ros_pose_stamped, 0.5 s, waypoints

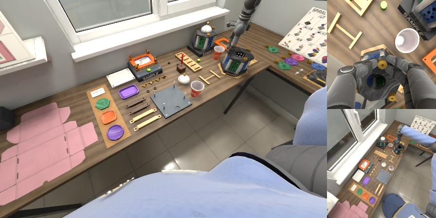R 871 -649 154, 0 0 -100, 87 -50 0, 21, tips 0 -22 177, 15 23 179, -15 21 178. Base. Camera 127 -21 650, 55 -10 -83, -19 -98 0
pose: {position: {x: 0.8713, y: -0.6492, z: 0.1543}, orientation: {x: 0.865, y: 0.502, z: 0.001, w: 0.002}}
gripper: {position: 0.0212}
thumb: {thumb_x: 0.0000, thumb_y: -0.0219, thumb_z: 0.1766}
index: {index_x: 0.0152, index_y: 0.0228, index_z: 0.1789}
middle: {middle_x: -0.0152, middle_y: 0.0207, middle_z: 0.1779}
base: {forward: 0.0000, left: 0.0000, turn_left: 0.000}

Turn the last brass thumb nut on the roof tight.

pose: {position: {x: 0.8706, y: -0.6521, z: 0.1543}, orientation: {x: 0.538, y: 0.843, z: 0.000, w: 0.000}}
gripper: {position: 0.0274}
thumb: {thumb_x: 0.0000, thumb_y: -0.0259, thumb_z: 0.1769}
index: {index_x: 0.0152, index_y: 0.0241, index_z: 0.1778}
middle: {middle_x: -0.0152, middle_y: 0.0246, middle_z: 0.1779}
base: {forward: 0.0000, left: 0.0000, turn_left: -0.001}
